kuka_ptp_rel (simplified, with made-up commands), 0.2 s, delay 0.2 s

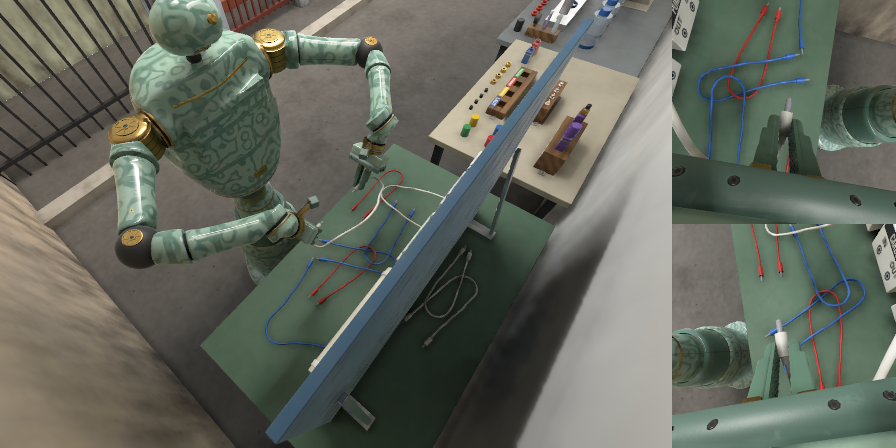R joints 91 38 -99 99 121 -63 -19, 465 -67 1051, -1 52 -85, 100 1 0, 12. L joints 83 49 -89 100 123 -72 -26, 466 147 1044, 0 -50 -86, -100 2 0, 12. Torso joints 417. Base. Camera 846 -356 1859, -36 36 -86, 77 64 -6

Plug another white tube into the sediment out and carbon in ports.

R: PTP_REL {A1 -3.63, A2 -0.17, A3 3.75, A4 -4.70, A5 6.51, A6 -2.85, A7 -9.48}
R: GRIP(0.0)
L: PTP_REL {A1 -2.12, A2 -1.00, A3 1.55, A4 -5.48, A5 7.63, A6 -2.22, A7 -9.58}
L: GRIP(0.0)
